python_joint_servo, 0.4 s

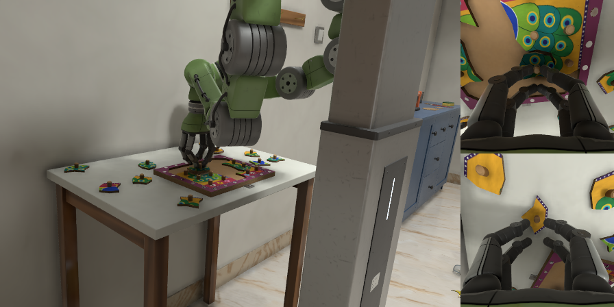R joints 0 -9 58 49 139 120 -61, 512 -195 40, 0 0 -100, -94 -34 0, 21, tips 18 -18 147, 18 18 147, -18 18 146, -18 -18 147. L joints -29 -8 19 101 122 146 51, 378 32 40, 0 0 -100, 17 99 0, 7, tips 18 10 147, 18 -13 147, -18 -5 146, -18 7 146. Torso joints 712. Base. Camera -404 803 363, 62 -74 -26, -75 -66 7
right.servo_j([-0.007, -0.166, 1.010, 0.863, 2.423, 2.103, -1.062])
right.gripper.move(0.021)
right.move_thumb(0.018, -0.018, 0.147)
right.move_index(0.018, 0.018, 0.147)
right.move_middle(-0.018, 0.018, 0.146)
right.move_ring(-0.018, -0.018, 0.147)
left.servo_j([-0.509, -0.142, 0.326, 1.765, 2.123, 2.544, 0.893])
left.gripper.move(0.007)
left.move_thumb(0.018, 0.010, 0.147)
left.move_index(0.018, -0.013, 0.147)
left.move_middle(-0.018, -0.005, 0.146)
left.move_ring(-0.018, 0.007, 0.146)
torso.move(0.712)
base.move(0.000, 0.000, 0.000)

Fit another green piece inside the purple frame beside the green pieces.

right.servo_j([-0.007, -0.146, 0.959, 0.857, 2.455, 2.047, -1.031])
right.gripper.move(0.013)
right.move_thumb(0.018, -0.014, 0.147)
right.move_index(0.018, 0.013, 0.147)
right.move_middle(-0.018, 0.014, 0.146)
right.move_ring(-0.018, -0.012, 0.147)
left.servo_j([-0.502, -0.145, 0.293, 1.775, 2.167, 2.488, 0.930])
left.gripper.move(0.009)
left.move_thumb(0.018, 0.011, 0.147)
left.move_index(0.018, -0.014, 0.147)
left.move_middle(-0.018, -0.006, 0.146)
left.move_ring(-0.018, 0.008, 0.146)
